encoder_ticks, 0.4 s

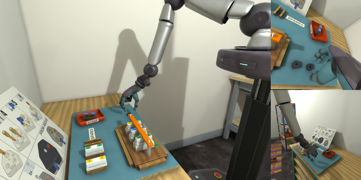R joints 40 70 15 98 -19 -19 -16, 538 -179 821, -1 0 -100, 100 -6 -1, 36, tips 15 21 125, 24 72 126, 6 72 125, -10 40 66, -22 39 60. Torso joints 826. Camera 566 554 1180, -8 -94 -33, -100 8 -1
2506,2847,2223,3160,1833,1833,1867,36,15,21,125,24,72,126,6,72,125,-10,40,66,-22,39,60,826

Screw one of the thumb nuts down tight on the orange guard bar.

2496,2895,2216,3122,1831,1821,1864,35,15,21,125,24,72,126,6,72,125,-10,40,66,-21,39,60,826
